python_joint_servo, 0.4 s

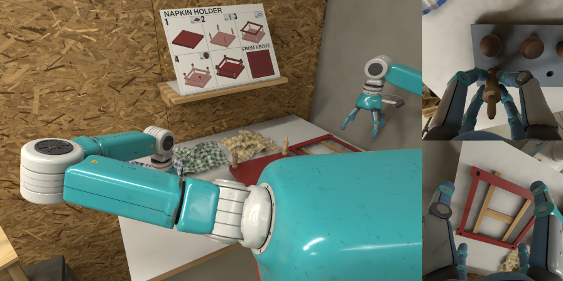R joints 85 55 -57 80 92 -105 -46, 537 -268 160, 0 1 -100, -1 100 1, 126, tips 0 -73 123, 72 0 123, 0 72 123, -72 0 123. L joints 53 107 -58 128 -81 74 -9, 319 438 52, -1 0 -100, 70 -72 -1, 19, tips 0 16 123, 17 0 124, 0 -17 123, -16 0 123. Torso joints 374. Base. Camera -308 307 603, 87 -2 -49, -4 -100 -4
right.servo_j([1.489, 0.955, -1.000, 1.401, 1.612, -1.830, -0.807])
right.gripper.move(0.126)
right.move_thumb(0.000, -0.073, 0.123)
right.move_index(0.072, 0.000, 0.123)
right.move_middle(0.000, 0.072, 0.123)
right.move_ring(-0.072, 0.000, 0.123)
left.servo_j([0.927, 1.871, -1.020, 2.240, -1.414, 1.283, -0.164])
left.gripper.move(0.019)
left.move_thumb(0.000, 0.016, 0.123)
left.move_index(0.017, 0.000, 0.124)
left.move_middle(0.000, -0.017, 0.123)
left.move_ring(-0.016, 0.000, 0.123)
torso.move(0.374)
base.move(0.000, 0.000, 0.000)

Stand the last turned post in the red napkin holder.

left.gripper.move(0.000)
left.move_thumb(0.000, -0.013, 0.103)
left.move_index(-0.021, 0.000, 0.092)
left.move_middle(0.000, 0.022, 0.091)
left.move_ring(0.024, 0.000, 0.090)
